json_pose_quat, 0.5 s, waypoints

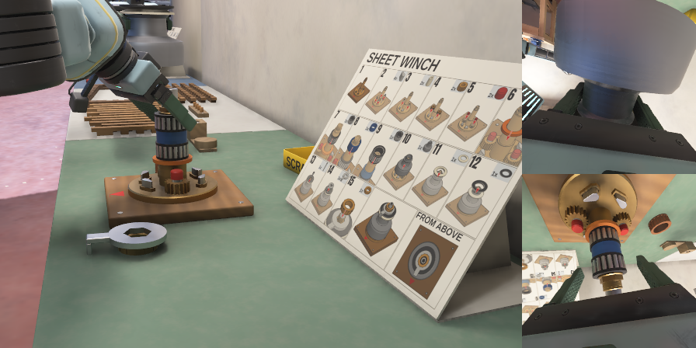R 580 -19 949, 63 31 -71, -44 90 0, 95. L 581 301 1099, 19 -96 -21, 98 20 -1, 81. Base. Camera 459 -929 1110, 29 92 -27, 96 -29 1
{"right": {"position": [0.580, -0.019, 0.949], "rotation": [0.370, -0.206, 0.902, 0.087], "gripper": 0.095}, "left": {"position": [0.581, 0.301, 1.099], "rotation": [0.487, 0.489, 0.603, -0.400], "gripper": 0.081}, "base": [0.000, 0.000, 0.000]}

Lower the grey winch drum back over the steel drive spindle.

{"right": {"position": [0.535, -0.063, 0.987], "rotation": [0.337, -0.185, 0.920, 0.077]}, "left": {"position": [0.580, 0.233, 1.103], "rotation": [0.489, 0.488, 0.601, -0.402], "gripper": 0.071}}
